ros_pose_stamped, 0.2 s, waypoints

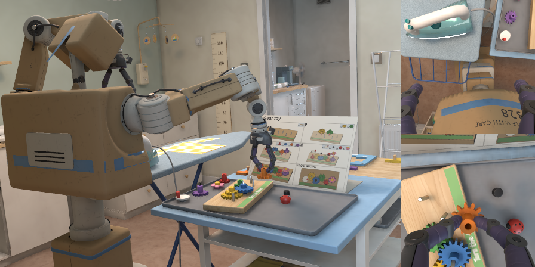R 519 -388 104, 12 -3 -99, -25 -97 0, 14, tips 0 -16 145, 0 15 146. L 276 70 413, 0 0 -100, 0 -100 0, 126, tips 0 75 146, 0 -74 147. Base. Camera -915 -993 489, 85 51 -15, 51 -86 -7
right_pose: {position: {x: 0.5187, y: -0.3883, z: 0.1039}, orientation: {x: 0.990, y: -0.125, z: 0.062, w: 0.009}}
right_gripper: {position: 0.0141}
right_thumb: {thumb_x: 0.0000, thumb_y: -0.0157, thumb_z: 0.1453}
right_index: {index_x: 0.0000, index_y: 0.0150, index_z: 0.1458}
left_pose: {position: {x: 0.2761, y: 0.0696, z: 0.4128}, orientation: {x: -1.000, y: 0.000, z: -0.001, w: 0.001}}
left_gripper: {position: 0.1261}
left_thumb: {thumb_x: 0.0000, thumb_y: 0.0746, thumb_z: 0.1460}
left_index: {index_x: 0.0000, index_y: -0.0740, index_z: 0.1466}
base: {forward: 0.0000, left: 0.0000, turn_left: 0.000}

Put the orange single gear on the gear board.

right_pose: {position: {x: 0.5201, y: -0.3591, z: 0.1032}, orientation: {x: 0.991, y: -0.116, z: 0.062, w: 0.008}}
right_gripper: {position: 0.0000}
right_thumb: {thumb_x: 0.0000, thumb_y: -0.0072, thumb_z: 0.1422}
right_index: {index_x: 0.0000, index_y: 0.0020, index_z: 0.1408}
left_pose: {position: {x: 0.2758, y: 0.0692, z: 0.4130}, orientation: {x: -1.000, y: 0.000, z: -0.002, w: 0.002}}
base: {forward: 0.0002, left: 0.0002, turn_left: 0.000}
